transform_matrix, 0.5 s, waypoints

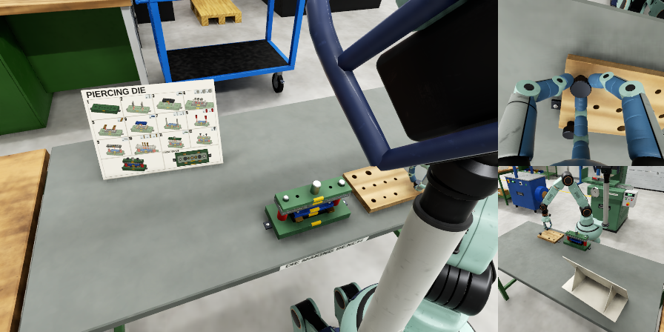R 256 -311 51, 0 0 -100, 33 94 0, 22, tips 0 -20 146, 16 10 146, -16 10 146. Base. Camera -116 460 759, 64 -25 -73, -34 -94 3
matrix: -0.944 0.331 0.004 0.256 0.331 0.944 -0.005 -0.311 -0.006 -0.003 -1.000 0.051; gripper: 0.022; thumb: 0.000 -0.020 0.146; index: 0.016 0.010 0.146; middle: -0.016 0.010 0.146
base: 0.000 0.000 0.000

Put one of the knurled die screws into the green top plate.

matrix: -0.944 0.331 0.004 0.256 0.330 0.944 -0.005 -0.312 -0.006 -0.003 -1.000 0.070; gripper: 0.007; thumb: 0.000 -0.009 0.142; index: 0.003 0.002 0.139; middle: -0.003 0.002 0.139
